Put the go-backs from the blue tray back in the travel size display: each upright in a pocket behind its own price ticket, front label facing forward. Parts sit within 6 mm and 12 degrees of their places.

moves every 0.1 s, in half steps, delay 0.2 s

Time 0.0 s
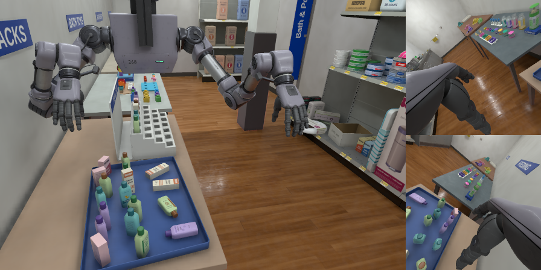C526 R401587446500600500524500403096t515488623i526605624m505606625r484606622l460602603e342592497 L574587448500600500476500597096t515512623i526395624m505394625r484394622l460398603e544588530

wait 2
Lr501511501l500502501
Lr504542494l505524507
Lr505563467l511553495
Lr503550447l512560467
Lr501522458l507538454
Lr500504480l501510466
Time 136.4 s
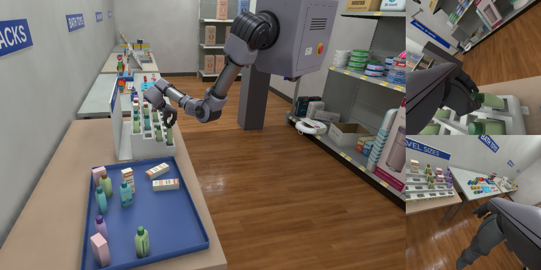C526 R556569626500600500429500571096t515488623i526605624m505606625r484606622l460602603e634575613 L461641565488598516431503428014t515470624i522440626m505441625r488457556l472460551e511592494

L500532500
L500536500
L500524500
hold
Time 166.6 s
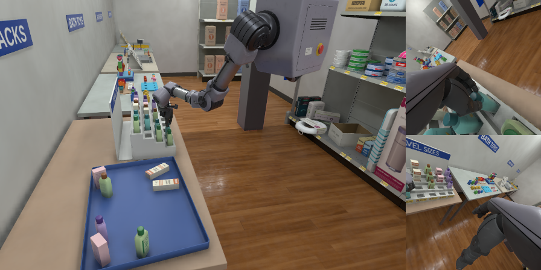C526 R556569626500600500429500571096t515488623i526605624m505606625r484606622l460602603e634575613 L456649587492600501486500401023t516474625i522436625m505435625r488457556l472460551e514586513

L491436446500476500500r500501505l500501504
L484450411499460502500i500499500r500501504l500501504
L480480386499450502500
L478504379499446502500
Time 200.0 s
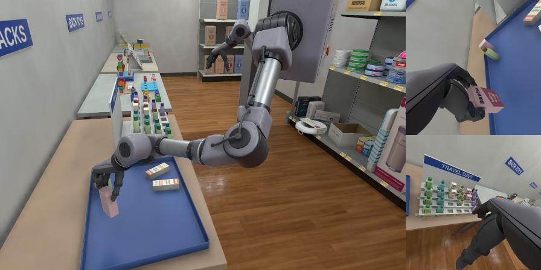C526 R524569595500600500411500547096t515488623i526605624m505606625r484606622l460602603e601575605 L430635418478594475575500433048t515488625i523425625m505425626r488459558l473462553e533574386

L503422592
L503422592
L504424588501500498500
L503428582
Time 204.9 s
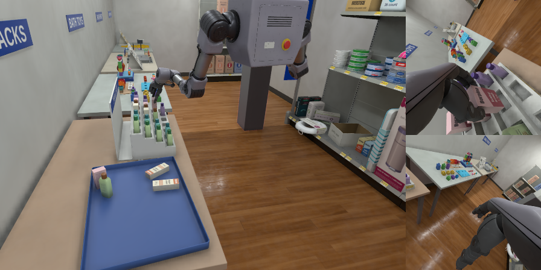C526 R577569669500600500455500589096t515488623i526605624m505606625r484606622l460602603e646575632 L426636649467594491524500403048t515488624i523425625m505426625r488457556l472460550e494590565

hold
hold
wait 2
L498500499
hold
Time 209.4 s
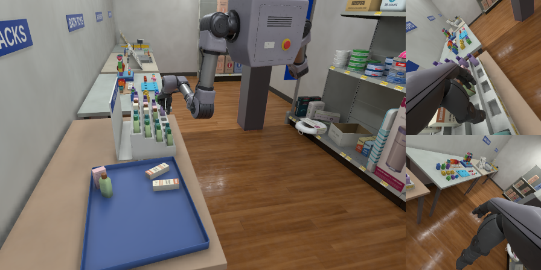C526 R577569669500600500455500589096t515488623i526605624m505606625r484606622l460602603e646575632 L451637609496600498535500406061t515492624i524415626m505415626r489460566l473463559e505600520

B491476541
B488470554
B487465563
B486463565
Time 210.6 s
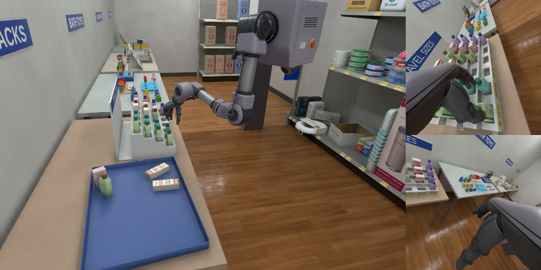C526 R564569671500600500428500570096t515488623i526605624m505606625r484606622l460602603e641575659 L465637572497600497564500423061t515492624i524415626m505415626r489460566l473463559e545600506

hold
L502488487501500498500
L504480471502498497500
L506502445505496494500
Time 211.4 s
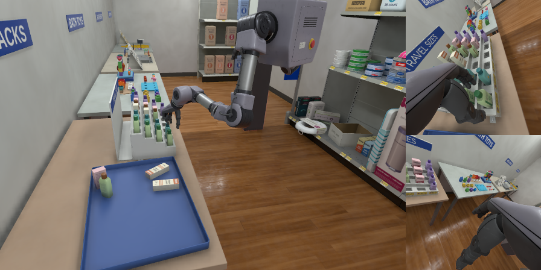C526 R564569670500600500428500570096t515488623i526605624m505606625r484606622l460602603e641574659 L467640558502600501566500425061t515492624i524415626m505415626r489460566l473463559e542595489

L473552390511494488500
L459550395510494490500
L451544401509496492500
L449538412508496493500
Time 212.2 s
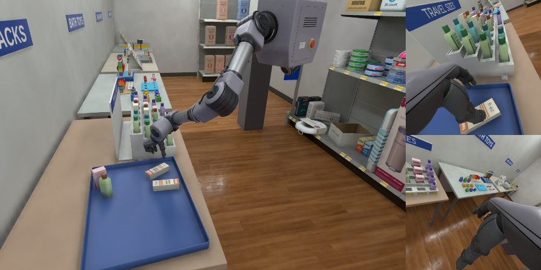C526 R564569671500600500428500570096t515488623i526605624m505606625r484606622l460602603e641575659 L452660516515598515572500430061t515492624i524415626m505415626r489460566l473463559e522569457

L472540457504498495500
L482542474
L492540487500500500500
L498526496
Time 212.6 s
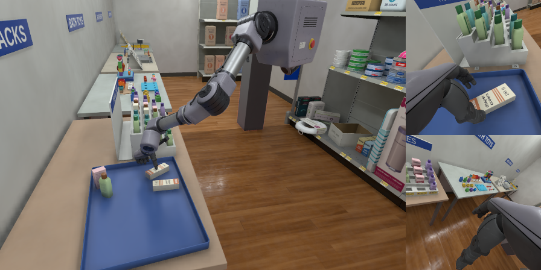C526 R564569671500600500428500570096t515488623i526605624m505606625r484606622l460602603e641575659 L445668505518597519573500432061t515492624i524415626m505415626r489460566l473463559e515570463

L500508497500500500500
hold
L500500500
L499502502t500498500i500501500m500502500
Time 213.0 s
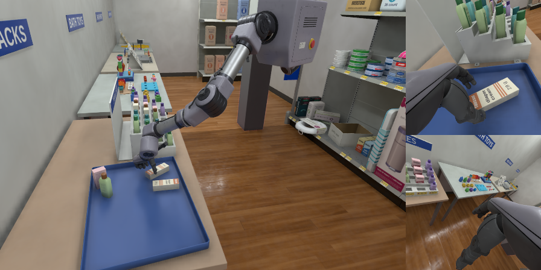C526 R564569671500600500428500570096t515488623i526605624m505606625r484606622l460602603e641575659 L444672504518597519573500432061t515492624i524415626m505415626r489460566l473463559e513574468

L500514500t500495500i500505500m500505500
L500526500t500495500m500505500
L500528500t500495500i500505500m500505500
L500524500t500496500i500505500m500506500
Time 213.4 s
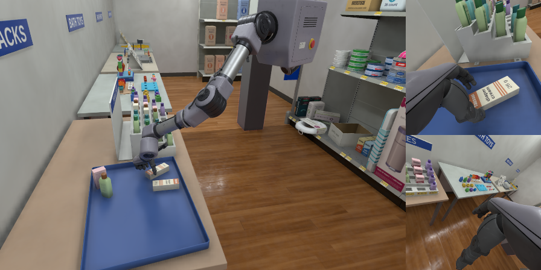C526 R564569670500600500428500570096t515488623i526605624m505606625r484606622l460602603e641575659 L444675504518597519573500432055t515489624i524418626m505418626r489460566l473463559e513575470

L500514500t500496500i500505500m500506500
Lt500496500i500505500m500506500
Lt500496500i499505500m500506500
Lt500496500i499505500m500506500
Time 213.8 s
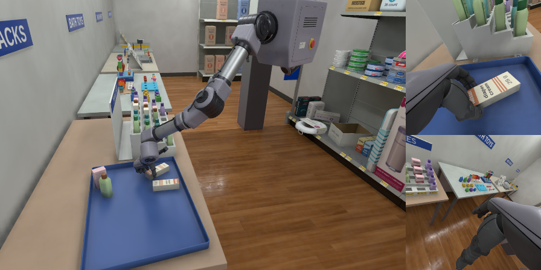C526 R564569671500600500428500570096t515488623i526605624m505606625r484606622l460602603e641575659 L444679504518597519573500432043t515483624i523425626m505426626r489460566l473463559e511578475

Lt500501500i499506500m500501499
Li499506500m500500499
Lt500496500i500501500m500503499
Lt501490499i500501499m500505499r500500499l500500499
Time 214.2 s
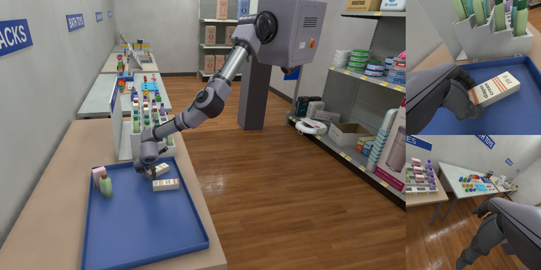C526 R564569671500600500428500570096t515488623i526605624m505606625r484606622l460602603e641575659 L444679504518597519573500432039t515483624i523430626m505429626r489460566l473463559e511578475

Lt501485498i500503499m500507499r500500497l500500497
L498496499i500505499
L493476492499498502500i500506499m500507498r500500497l500500497
L488454486m500508498r500500497l500500498
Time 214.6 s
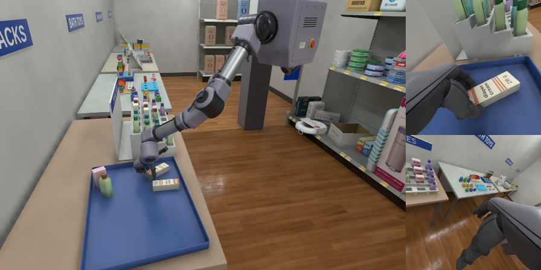C526 R564569671500600500428500570096t515488623i526605624m505606625r484606622l460602603e641575659 L444679504518597519573500432036t515481624i523429626m505430626r489460564l473463557e511578475

L489428484499498502500l500500498
L496408495497502500500r500500497l500500498
L517406520495512496500
L537418548492520491500r500499497l500499498
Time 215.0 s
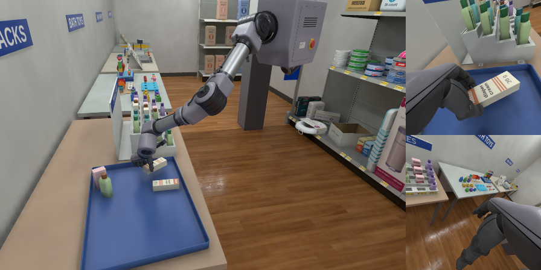C526 R564569671500600500428500570096t515488623i526605624m505606625r484606622l460602603e641575659 L442666501516597518574500433036t515481624i523430626m505430626r489460561l473463555e513571465

L548444563484526491500
L544472565478526493500
L531484566474522501500r500499499l500499499
L515482566474518511500
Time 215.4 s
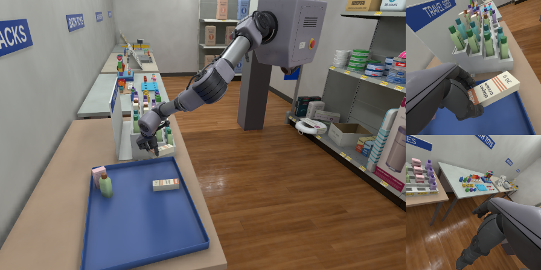C526 R564569670500600500428500570096t515488623i526605624m505606625r484606622l460602603e641575659 L450651511523597504562489422036t515481624i523430626m505430626r488459557l473462552e511556454

L505470574476514522500
L500454587480512530500r500499499l500499499
L497438595487510538500
L493426597493508542500
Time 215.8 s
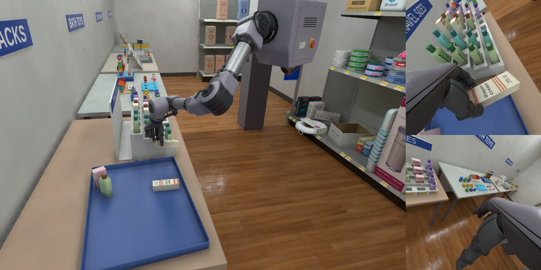C526 R564569671500600500428500570096t515488623i526605624m505606625r484606622l460602603e641575659 L453646526511598484554480418036t515481624i523430626m505430626r488458557l472461552e517569460

L489420592498506543500
L482416584499504544500
L474418578499502549500
L467422575496500552500
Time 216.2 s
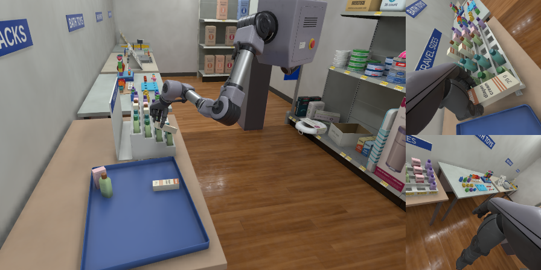C526 R564569671500600500428500570096t515488623i526605624m505606625r484606622l460602603e641575659 L450629546480596480554494416036t515481624i523430626m505430626r488458556l472460551e527586475

L462432574491502553500
L459444575485504551500
L463454580479506549500
L469462584474508548500
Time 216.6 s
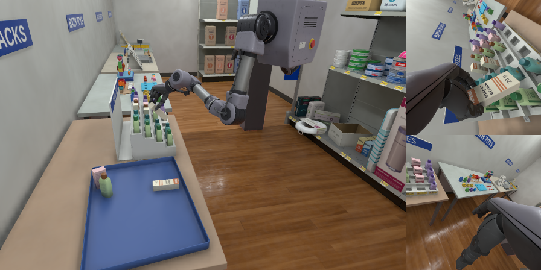C526 R564569670500600500428500570096t515488623i526605624m505606625r484606622l460602603e641575659 L441612563445580476552511415036t515481624i523430626m505430626r488458556l472460551e538598502

L479470594471512546500
L489480602471514543500
L497498605471514538500
L504520598476516532500
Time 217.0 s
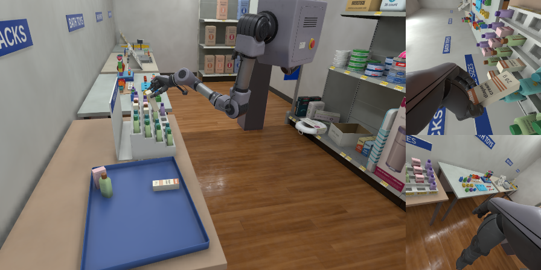C526 R564569671500600500428500570096t515488623i526605624m505606625r484606622l460602603e641575659 L434602586417546468541509409036t515481624i523430626m505430626r488458556l472460551e546599534

L509550579482516524500
L510578557488514513500
L509592534494512505500
L505594516498508503500
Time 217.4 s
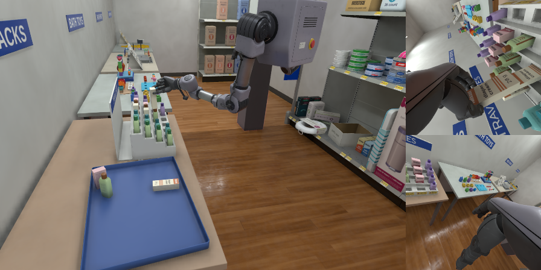C526 R564569671500600500428500570096t515488623i526605624m505606625r484606622l460602603e641575659 L436611604408526471530502405036t515481624i523430626m505430626r488458556l472460551e545598540

L505590504498506499500
L502580497500506497500
L502564494
L500546493501502498500
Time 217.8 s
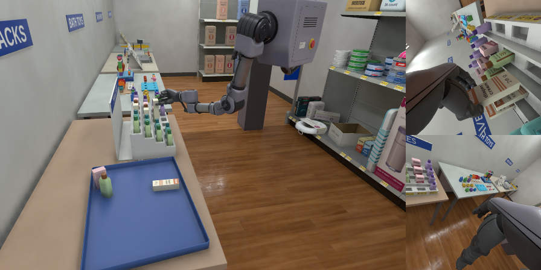C526 R564569671500600500428500570096t515488623i526605624m505606625r484606622l460602603e641575659 L438627607406525475526500403036t515481624i523430626m505430626r488458556l472460551e541598538

L501526496
hold
hold
hold
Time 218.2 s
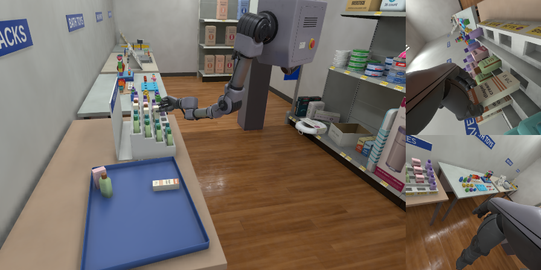C526 R564569671500600500428500570096t515488623i526605624m505606625r484606622l460602603e641575659 L438635607406526476524500403036t515481624i523430626m505430626r488458556l472460551e537598535

Lt499488498m500508497
hold
L499500502
hold
hold
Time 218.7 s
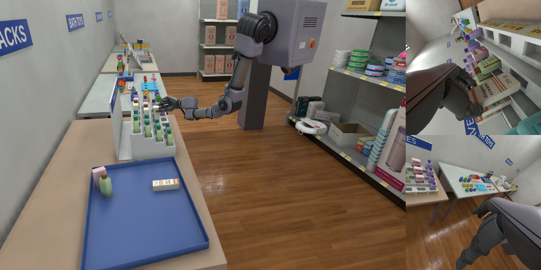C526 R564569671500600500428500570096t515488623i526605624m505606625r484606622l460602603e641575659 L438635606406526476524500403036t514481624i523430626m505431625r488458556l472460551e537598535

hold
L501500498500502497500
L504504495500504497500
L502514497t502488498
L500526497500502500500
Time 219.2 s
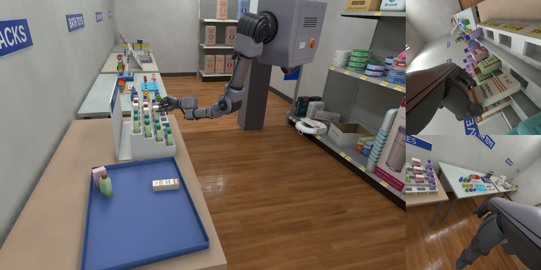C526 R564569671500600500428500570096t515488623i526605624m505606625r484606622l460602603e641575659 L438635607406527477523500403036t514481624i523430625m505431625r488458556l472460551e537598535

L498534499
L500538500
L506534499
hold
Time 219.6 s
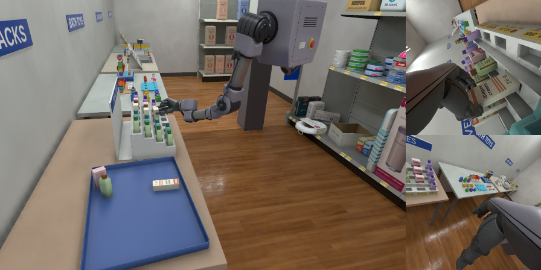C526 R563569671500600500428500570096t515488623i526605624m505606625r484606622l460602603e641574659 L437639606406526478522500403036t513482624i522431625m505431625r488458556l472460551e535598534

hold
Lt504487498i500504499
Lt503490499i500503499m500506498
L503506500t501497500i500501500m500502500
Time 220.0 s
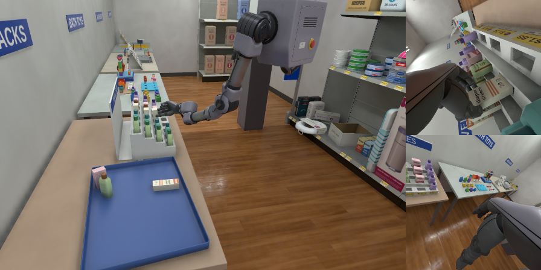C526 R563569671500600500428500570096t515488623i526605624m505606625r484606622l460602603e641575659 L438643606406526478522500403036t513482624i522431625m505431625r488458556l472460551e534597535

L500506500t500501500i500499500m500499500
hold
L501506498t501500500i500499500m500499500
Lt501500500i500499500m500499500
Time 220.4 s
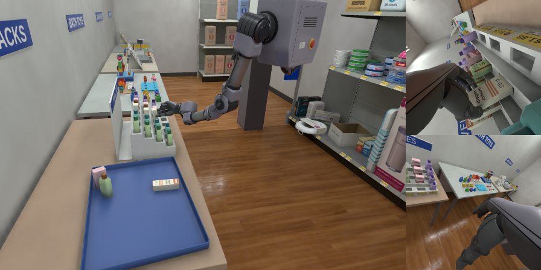C526 R564569671500600500428500570096t515488623i526605624m505606625r484606622l460602603e641575659 L437643606406527479522500403039t512484624i523430625m505430626r488458556l472460551e533597535

L500500500t501503500i500497500m500497500
L500488500t501506500i501492500m500491500r500501503l500501502
L500474500t501504500m500493500r500502506l501502505
L502460501t501501500r500503506l501502506
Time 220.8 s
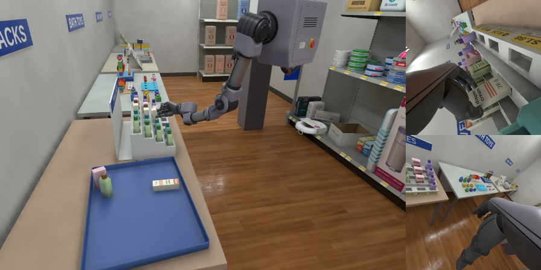C526 R564569671500600500428500570096t515488623i526605624m505606625r484606622l460602603e641575659 L437644606406527479522500402043t513485624i523427625m505427626r488458556l472460551e533597535

L502450501t501498500r500501506l500501505
L501438498t501497500r500500504l500500504
L499430494t501498500r500500503
L500434487501496498500r500500502
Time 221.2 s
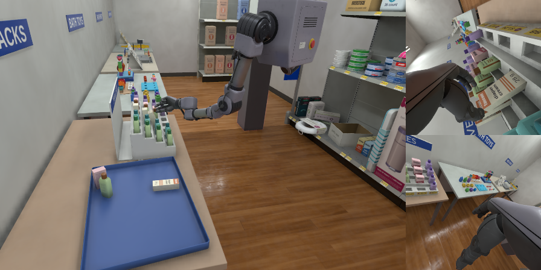C526 R564569671500600500428500570096t515488623i526605624m505606625r484606622l460602603e641575659 L438634606406527479522500402051t514487624i523421625m505421626r489460563l473462557e537598534

L498438473501490496500
L497450450503482490500
L497464423505476484500
L497488400507470478500
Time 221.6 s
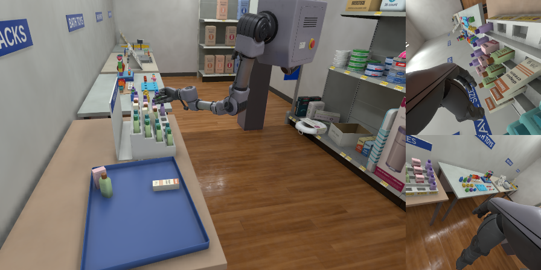C526 R564569671500600500428500570096t515488623i526605624m505606625r484606622l460602603e641575659 L437619600409532473528501404050t515486624i523421625m505421626r489460566l473462559e546599535

L495508386509464474500
L491516378512462474500
L489518377514462475500
L486520378514462478500
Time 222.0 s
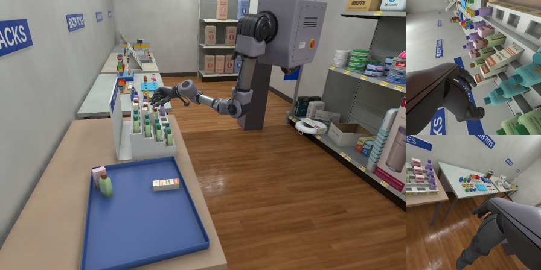C526 R564569671500600500428500570096t515488623i526605624m505606625r484606622l460602603e641574659 L437619579422548459547501412050t515486624i523421625m505421626r489460566l473462559e548600530

L482518377516462479500
L476518378517462480500
L472518377519464482500
L468516376520464483500
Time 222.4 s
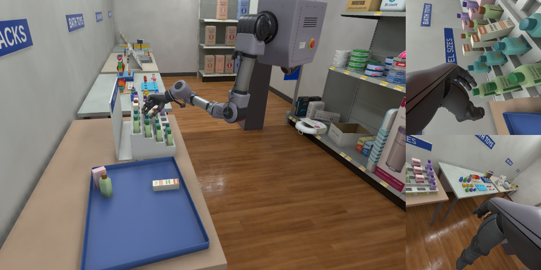C526 R564569671500600500428500570096t515488623i526605624m505606625r484606622l460602603e641574659 L434625549448567447571500430050t515486624i523421625m505421626r489460566l473462559e538599508

L464516378521464486500
L460518380521466486500
L457518381521468488500
L453516383522468491500
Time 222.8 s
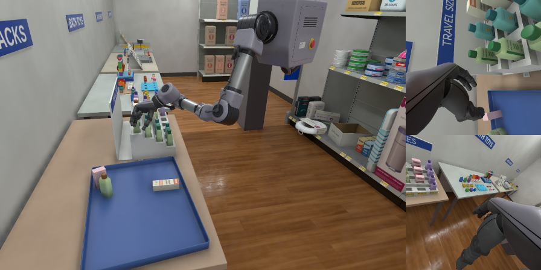C526 R564569671500600500428500570096t515488623i526605624m505606625r484606622l460602603e641574659 L428629525468579448586501448050t515486624i523421625m505421626r489460566l473462559e528593490

L453516385522470491500
L452516387523470492500
L448516382522470494500
L449520385524470495500
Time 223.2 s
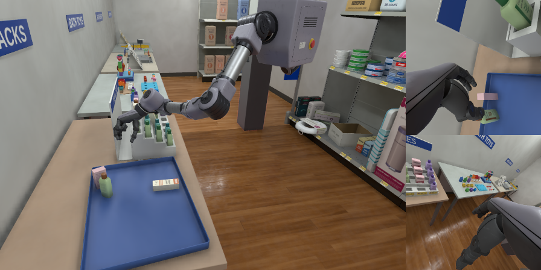C526 R564569671500600500428500570096t515488623i526605624m505606625r484606622l460602603e641574659 L418633500486589456595500470050t515486624i523421625m505421626r489460566l473462559e516577470

L454528388522472497500
L462542407518476499500
L471554428514482501500
L483558462507490500500
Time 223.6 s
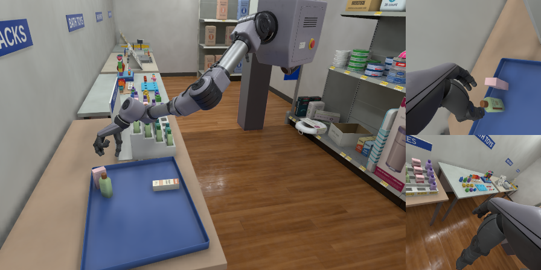C526 R564569670500600500428500570096t515488623i526605624m505606625r484606622l460602603e641574659 L408638475498596471600500492050t515486624i523421625m505421626r489460566l473462559e508565463

L494554485502496501500
L500534500
hold
L499502502
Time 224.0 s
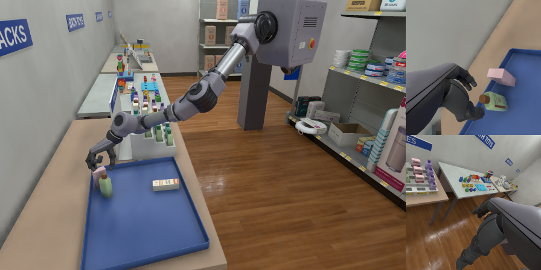C526 R564569671500600500428500570096t515488623i526605624m505606625r484606622l460602603e641575659 L404650467500597476600500500050t515486624i523421625m505421626r489460566l473462559e505571473

L499500502500500500500
hold
hold
L500516500t500498500i500502500m500502500
L499530502498500499500t500495500i500505500m500506500
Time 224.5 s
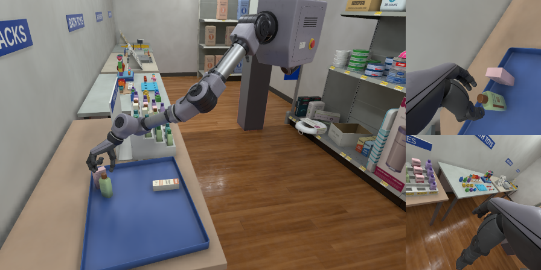C526 R564569671500600500428500570096t515488623i526605624m505606625r484606622l460602603e641575659 L405650468499597476600500499050t515486624i523421625m505421626r489460566l473462559e505573475

L500532503t500495500
L502524501t500495500i500505500m500506500
L501514498t500496500i499505500m500506500
Lt500496500i499505500m500506500
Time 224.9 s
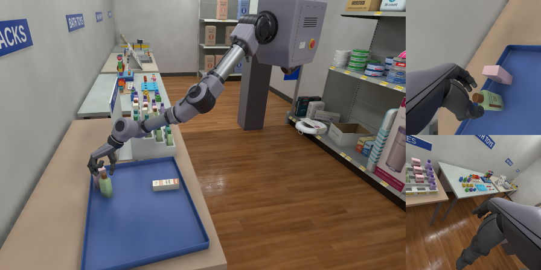C526 R564569671500600500428500570096t515488623i526605624m505606625r484606622l460602603e641575659 L404655468500597476600500499042t515482625i523425625m505426626r489460566l473462559e503575480

Lt500496500i499505500m500506500
Lt500495500i499506500m500506500
Lt500495500i499506500m500506500
Lt500495500i499506500m500506500
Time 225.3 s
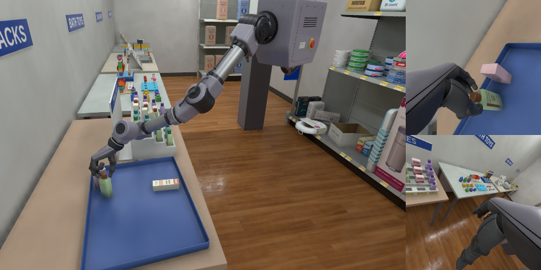C526 R564569671500600500428500570096t515488623i526605624m505606625r484606622l460602603e641575659 L405657468500597475600500499029t515477625i522431626m505434626r489460566l473462559e503576482

Lt500495500i499506500m500506500
Lt500495500i499506500m500506500
Lt500499500i499506500m500501499
Lt500498500i500503500m500503499
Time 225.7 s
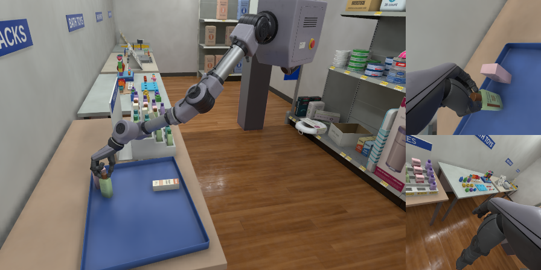C526 R564569671500600500428500570096t515488623i526605624m505606625r484606622l460602603e641575659 L405657468500597475600500499017t515472625i522439626m505440626r489460566l473462559e503576482

Lt500492498i500502499m500504498r500500499
Lt501487497i500504498m500506498r500500497l500500498
Lt501487496m500506497
L500496500i500505498m500507497r500500497l500500497
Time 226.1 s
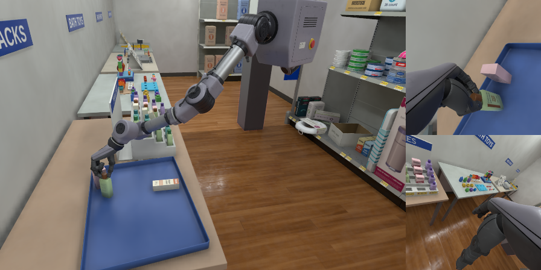C526 R564569671500600500428500570096t515488623i526605624m505606625r484606622l460602603e641575659 L404657468500597475600500499015t515472625i521441626m505441626r489460566l473462559e503576482

L498476493r500500497
L494450485500498503500i500506498l500500498
L492422481t501488497r500500497l500500498
L497408490499500502500t501487497l500500498
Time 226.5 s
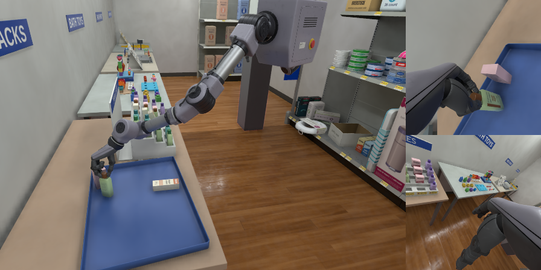C526 R564569671500600500428500570096t515488623i526605624m505606625r484606622l460602603e641575659 L404653467500597475600500500014t515471624i521441625m505441626r489460561l473462556e504573476

L512412527494508498500r500499497l500499498
L533426567492518494500l500499498
L548462596489524492500r500499498l500499498
L555494611487526490500
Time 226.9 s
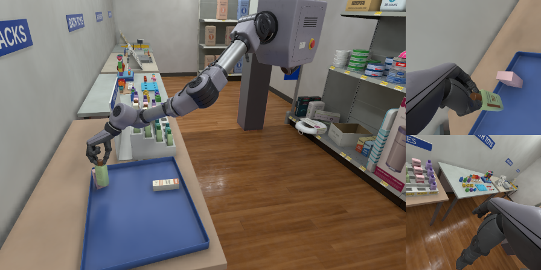C526 R564569670500600500428500570096t515488623i526605624m505606625r484606622l460602603e641574659 L404637467498596473600501498014t515470625i521441625m505441626r489460559l473462554e505562463

L554504622486528492500
L546496619485526496500r500499499l500499499
L539484619486522499500
L538474620486520502500
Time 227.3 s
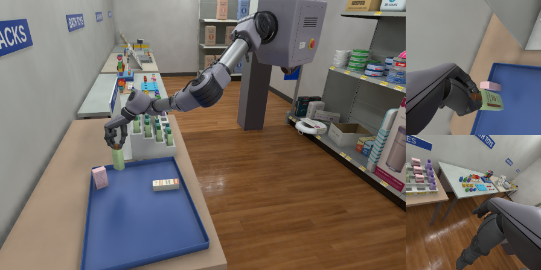C526 R564569671500600500428500570096t515488623i526605624m505606625r484606622l460602603e641575659 L417632493497593463597494476014t515470625i521441625m505441626r488459557l473461552e510568464

L537462617484516501500
L539452611484510498500
L541444605484502495500
L547444600483498490500
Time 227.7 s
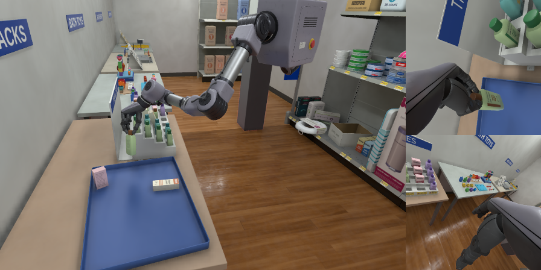C526 R564569671500600500428500570096t515488623i526605624m505606625r484606622l460602603e641575659 L424626516490589454593492465014t515470625i521441625m505441626r488458556l472460551e515582478

L553448599486496482500
L553454599491496478500
L544462608497502478500
L536472616504510478500
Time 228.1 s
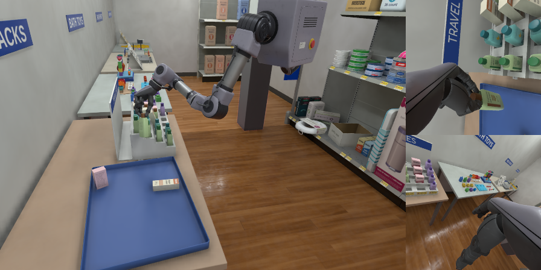C526 R564569671500600500428500570096t515488623i526605624m505606625r484606622l460602603e641575659 L435614538497583445592481466014t515470625i521441625m505441626r488458556l472460551e519594509

L520480620511516486500
L509486619516520492500
L502490621518524496500
L498492623522526501500
